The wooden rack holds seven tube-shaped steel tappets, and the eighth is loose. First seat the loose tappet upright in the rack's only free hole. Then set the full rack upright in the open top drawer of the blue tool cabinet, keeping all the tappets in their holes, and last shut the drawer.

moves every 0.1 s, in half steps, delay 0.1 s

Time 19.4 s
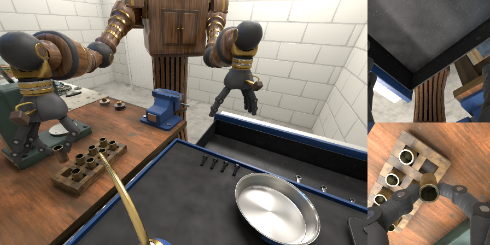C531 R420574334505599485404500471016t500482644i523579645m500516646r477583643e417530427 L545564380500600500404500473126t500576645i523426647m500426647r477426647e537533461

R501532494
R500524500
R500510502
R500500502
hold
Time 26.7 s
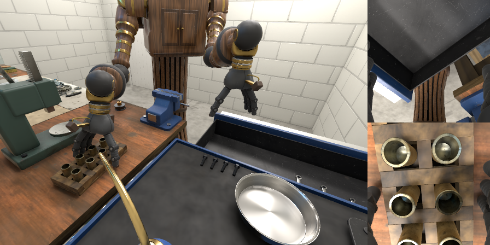C531 R434595351488595471407499536122t500430645i523570647m500570647r477570647e424556451 L545564380500600500404500473126t500576645i523426647m500426647r477426647e537533461

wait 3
Rt500508500i500492500m500492500r500493500
Rt500513500i500488500m500487500r500489500
Ri500488500m500488500r500489500
Rt500508500i500489500m500488500r500489500
Rt500505500i500489500m500489500r500489500
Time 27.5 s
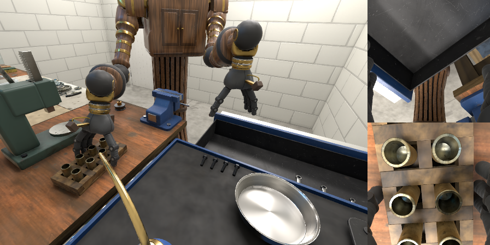C531 R434595351488595471407499536102t500439645i523559647m500559647r477561647e424556451 L545564380500600500404500473126t500576645i523426647m500426647r477426647e537533461

Rt500498500i500499500m500499500r500489500
Rt500505502i500497501m500496501r500498501
Rt500519502i500491501m500491501r500495501
Rt500531501i500484501m500485501r500490502
Rr500489501
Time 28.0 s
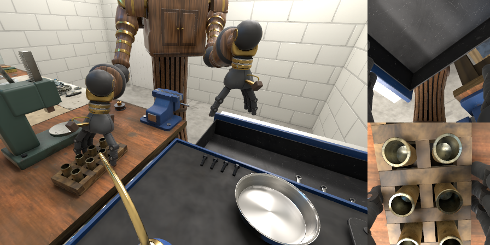C531 R434595351488595471407499536096t500440646i523554647m500554647r477554647e424556451 L545564380500600500404500473126t500576645i523426647m500426647r477426647e537533461

Rt500532498i500479499m500479499r500483500
hold
hold
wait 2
R502480500 L526502500496508499500
R502456500 L552504502490518499500
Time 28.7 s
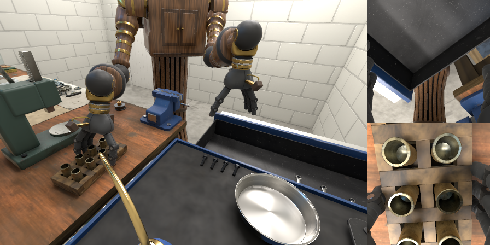C531 R434595351488595471407499536094t500442646i523553647m500553647r477553647e424556451 L545564380500600500404500473126t500576645i523426647m500426647r477426647e537533461

R502430498496498499500 L572506506486524500500
R508414501496496499500 L583506516484526500500
R521402507498490500500 L587506527484528500500
R535406509498480500500 L586508537484530500500
R551434509498472500500 L582510546482530501500
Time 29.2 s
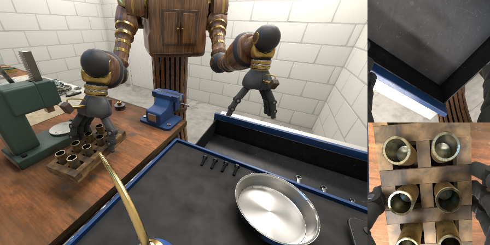C531 R436578351490595470405500532094t500441646i523553647m500553647r477553647e424553447 L564566382499599488400499495126t500576645i523426647m500426647r477426647e549542467

R561464511498468502500 L576510558484530502500
R565478511498464502500 L569510569486528502500
R565484513498464500500 L561510578485526504500
R565490513498464498500 L552512584485524504500
R563490513498464500500 L546512588488522502500
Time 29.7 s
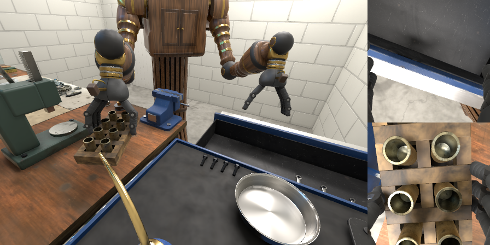C531 R452569354499595468400500502094t500441646i523553647m500553647r477553647e433553446 L584569398492596473403499523126t500576645i523426647m500426647r477426647e568555486

R563490513496466499500 L540510589490522503500
R565490513496466497500 L538510586489520504500
R565490513498464498500 L535510580491518505500
R563488511498464500500 L530508571493516505500
R563488511496466497500 L520506554493514503500
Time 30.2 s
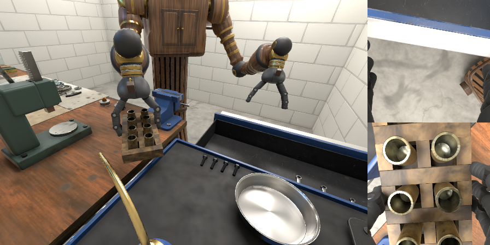C531 R470568356511594469405500468094t500441646i523553647m500553647r477553647e444553448 L595572421484592465409500542126t500576645i523426647m500426647r477426647e592558517

R563490511496466497500 L515504539495510503500
R563490511498464498500 L507500521498504502500
R563490511498464498500
R563490511498464498500
R563490511498466498500
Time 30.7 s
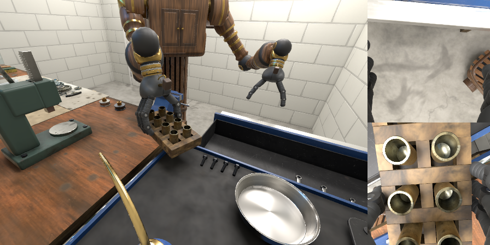C531 R488567359522594473422500438094t500441646i523553647m500553647r477553647e454551448 L599573430480591463413500549126t500576645i523426647m500426647r477426647e603552531

R563488511498466498500
R563490513498464498500
R563488513498464498500
R563488511498466498500
R563488511498466498500
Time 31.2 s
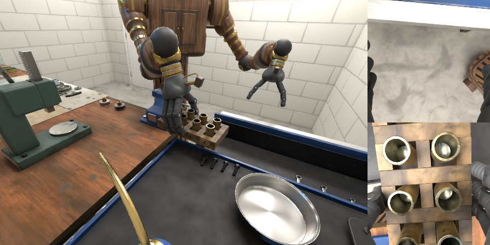C531 R507566362530594482448500415094t500441646i523553647m500553647r477553647e464546447 L599573430480591463413500549126t500576645i523426647m500426647r477426647e603552531

R563490511498464498500
R563490511498464498500
R563488511499464496500
R561488511501466496500
R563492511500466498500
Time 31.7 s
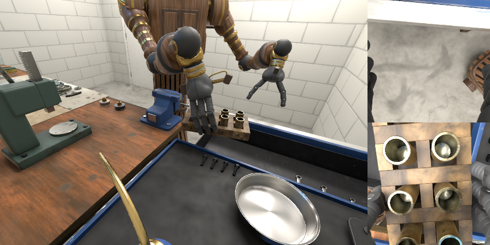C531 R525565365535593493480500402094t500441646i523553647m500553647r477553647e473538444 L599573430480591463413500549126t500576645i523426647m500426647r477426647e603552531

R563504511498466498500
R561522511498466500500
R545546509500474502500
R527562508500484502500
R513562506500494502500
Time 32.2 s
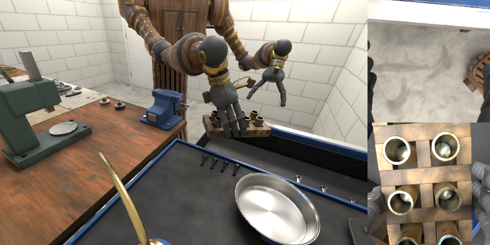C531 R541572367535594504511501401094t500441646i523553647m500553647r477553647e479527439 L599573430480591463413500549126t500576645i523426647m500426647r477426647e603552531

R503552505498498502500
R499538504498500502500
R499526504
R500508502
hold
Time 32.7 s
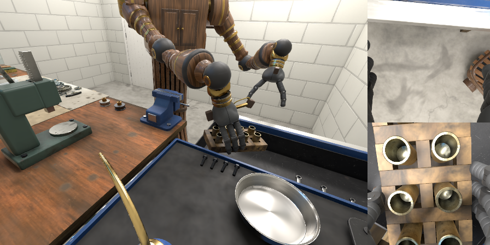C531 R543586368532595505514500401094t500441646i523553647m500553647r477553647e480525439 L599573430480591463413500549126t500576645i523426647m500426647r477426647e603552531

hold
hold
R498494502
L499498504
hold
hold
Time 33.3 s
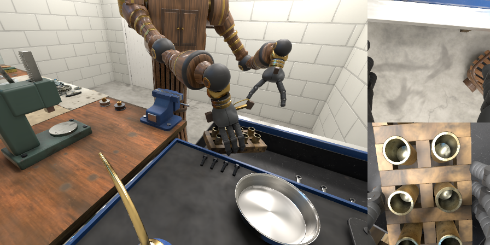C531 R543587368532595505514500401094t500441646i523553647m500553647r477553647e480526439 L599573430480591463413500549126t500576645i523426647m500426647r477426647e603552531

hold
R498496502502500498500 L499500504
R500508502e501508496 L499512504e502514502
R500522500e500530498 L500528502e502532500
R500538500e500542500 L500542500e500544500
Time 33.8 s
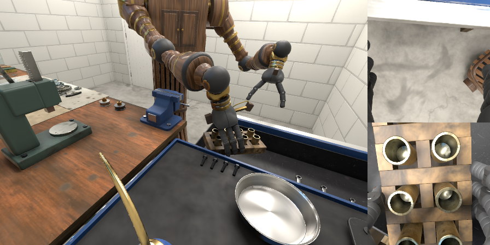C531 R543590369532594506514501401094t500441646i523553647m500553647r477553647e480526438 L599576430480591463413500549126t500576645i523426647m500426647r477426647e603553531

R500544500e500542500 L500550500e496546501
R498542500e500540500 L498548502e495544503
R498532502e500540500 L497538504e500540502
R498528502e500540500 L497536504e502538500
R500530502e502540502 L500536502e502538500
